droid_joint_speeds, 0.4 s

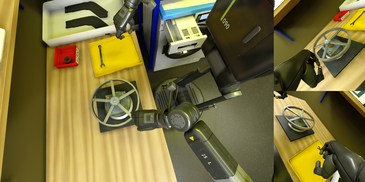R joints 105 75 -122 129 57 -44 44, 384 -252 190, 0 0 -100, 91 42 0, 13, tips 17 27 106, 18 67 108, 6 44 74, -10 40 66, -21 39 60. L joints 57 57 -78 130 29 -68 65, 403 163 149, 7 -2 -100, -97 24 -8, 3, tips 18 -34 106, 18 -57 107, 6 -45 62, -10 -42 56, -22 -41 51. Torso joints 372. Base. Camera 412 222 710, -2 -31 -95, -97 23 -6

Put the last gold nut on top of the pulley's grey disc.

[0.00, 0.00, 0.00, 0.00, 0.00, 0.00, 0.00, 0.86, 0.000, 0.000, 0.000, 0.000, 0.000, 0.000, 0.000, 0.000, 0.000, 0.000, 0.000, 0.000, 0.000, 0.000, 0.000, 0.17, -0.62, 0.02, -0.64, 0.14, 0.03, -0.26, 1.00, 0.000, 0.000, 0.000, 0.000, 0.000, 0.000, 0.000, 0.000, 0.000, 0.000, 0.000, 0.000, 0.000, 0.000, 0.000, 0.000, 0.000, 0.000, 0.000]
